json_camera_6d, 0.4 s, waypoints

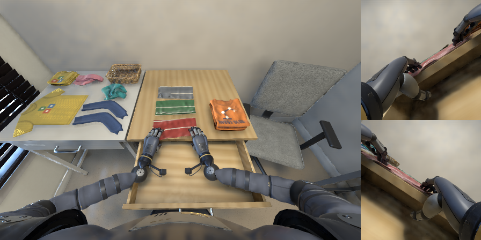R 64 100 718, -24 -18 95, -14 -97 -22, 76, tips 15 2 124, 21 92 125, 4 93 126, -13 92 121, -27 93 108. L -112 104 715, 22 -19 96, -12 97 22, 76, tips 15 -2 124, 21 -92 126, 4 -93 126, -12 -93 122, -28 -94 107. Base. Head 0 52. Camera 1406, 0 -62 -79
{"right": {"position": [0.064, 0.100, 0.718], "rotation": [-0.960, 0.189, -0.207, -0.144, -0.965, -0.218], "gripper": 0.076, "thumb": [0.015, 0.002, 0.124], "index": [0.021, 0.092, 0.125], "middle": [0.004, 0.093, 0.126], "ring": [-0.013, 0.092, 0.121], "little": [-0.027, 0.093, 0.108]}, "left": {"position": [-0.112, 0.104, 0.715], "rotation": [0.968, 0.163, -0.189, -0.121, 0.969, 0.216], "gripper": 0.076, "thumb": [0.015, -0.002, 0.124], "index": [0.021, -0.092, 0.126], "middle": [0.004, -0.093, 0.126], "ring": [-0.012, -0.093, 0.122], "little": [-0.028, -0.094, 0.107]}, "base": [0.000, 0.000, 0.000], "head": [0.001, 0.909]}

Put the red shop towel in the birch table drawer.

{"right": {"position": [0.064, 0.107, 0.714], "rotation": [-0.960, 0.189, -0.207, -0.143, -0.966, -0.215], "gripper": 0.075, "thumb": [0.015, 0.002, 0.124], "index": [0.021, 0.092, 0.125], "middle": [0.003, 0.091, 0.126], "ring": [-0.013, 0.092, 0.121], "little": [-0.028, 0.093, 0.108]}, "left": {"position": [-0.112, 0.112, 0.714], "rotation": [0.968, 0.162, -0.189, -0.122, 0.970, 0.211], "gripper": 0.074, "thumb": [0.015, -0.002, 0.124], "index": [0.022, -0.090, 0.126], "middle": [0.004, -0.089, 0.125], "ring": [-0.012, -0.092, 0.122], "little": [-0.028, -0.094, 0.108]}, "base": [0.000, 0.000, 0.000], "head": [-0.001, 0.908]}
